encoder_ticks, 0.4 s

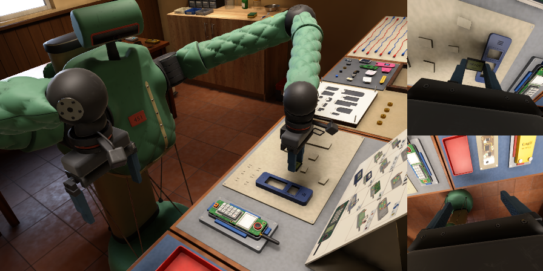R joints -1 117 21 123 -57 91 -142, 529 -438 259, 0 0 -100, 0 -100 0, 110. L joints 111 32 -104 108 -74 82 -110, 713 31 73, 0 0 -100, -5 -100 0, 39. Torso joints 493. Camera 954 -671 659, -53 65 -54, 81 57 -11
2038,3376,2291,3442,1398,3083,434,110,3305,2408,861,3271,1201,2979,796,39,493

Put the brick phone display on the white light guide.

2039,3377,2292,3442,1400,3083,434,110,3298,2283,879,3227,1215,2961,874,35,492
